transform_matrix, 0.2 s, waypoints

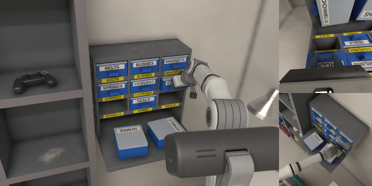R 668 -155 259, 65 0 -76, 0 100 0, 44. Base. Camera -283 381 868, 81 -29 -51, -32 -95 3
matrix: -0.763 0.000 0.647 0.668 0.000 1.000 0.000 -0.155 -0.647 0.000 -0.763 0.259; gripper: 0.044
base: 0.000 0.000 0.000

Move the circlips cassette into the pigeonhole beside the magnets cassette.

matrix: -0.760 0.000 0.650 0.697 0.001 1.000 0.000 -0.154 -0.650 0.001 -0.760 0.260; gripper: 0.033
